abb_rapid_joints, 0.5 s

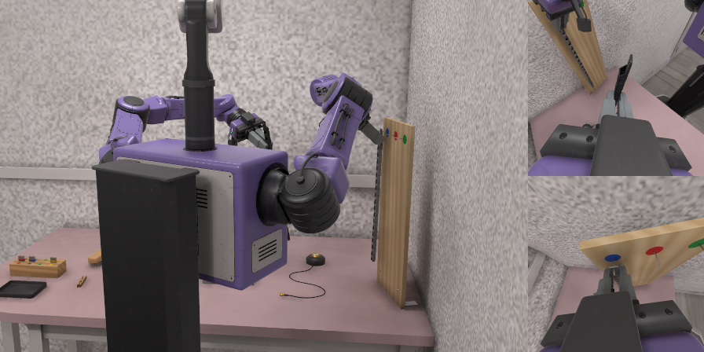R joints 128 -4 47 51 -50 -102 122, 686 -127 452, 50 -55 -67, -74 -67 0, 14. L joints 121 44 56 69 25 -99 -74, 566 176 422, -15 -86 -49, -92 30 -24, 9. Torso joints 770. Base. Camera -835 -742 698, 81 54 -22, 55 -83 0
T_ROB_R: MoveAbsJ [128.2,-3.9,47.0,51.5,-49.5,-102.3,121.6], vmax, fine, tool0;
T_ROB_R: g_MoveTo 14.4;
T_ROB_L: MoveAbsJ [120.7,44.4,56.2,69.2,25.1,-98.7,-74.2], vmax, fine, tool0;
T_ROB_L: g_MoveTo 9.2;
Set_torso [769.7];
Set_base [0.0,0.0,0.0];

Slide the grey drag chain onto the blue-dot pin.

T_ROB_R: MoveAbsJ [128.0,-3.7,46.6,51.6,-50.4,-101.6,121.4], vmax, fine, tool0;
T_ROB_R: g_MoveTo 0.0;
T_ROB_L: g_MoveTo 0.0;
Set_base [0.1,0.0,0.0];
